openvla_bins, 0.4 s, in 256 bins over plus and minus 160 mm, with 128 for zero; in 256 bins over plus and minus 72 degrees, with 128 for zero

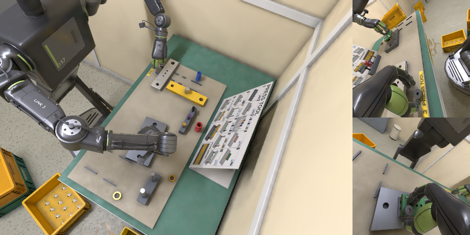R -125 115 933, -6 46 89, -69 -66 30, 37, tips 15 21 124, 24 73 125, 6 73 125, -10 40 66, -21 39 60. L -108 -298 1198, -7 46 89, 13 -88 46, 36, tips 15 -21 125, 24 -72 126, 6 -72 125, -10 -40 66, -21 -39 60. Base. Camera 972, 7 -46 -88

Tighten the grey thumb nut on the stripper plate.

128 128 128 128 128 128 83 128 131 128 128 124 128 128 124 128 128 128 128 128 128 128 128 128 128 128 128 128 96 128 128 128 128 128 128 128 128 128 128 128 128 128 128 128 128 128 128
